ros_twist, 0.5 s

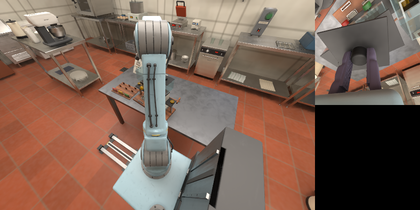R 349 -423 398, 0 0 -100, 87 -49 0, 24. Base. Camera -20 119 777, 34 -55 -76, -85 -52 0

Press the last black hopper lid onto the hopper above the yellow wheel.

twist: {linear: {x: 0.204, y: -0.017, z: -0.044}, angular: {x: 0.01, y: 0.00, z: 0.61}}
gripper: {position: 0.000}
cmd_vel: {linear: {x: 0.000, y: 0.000}, angular: {z: 0.000}}
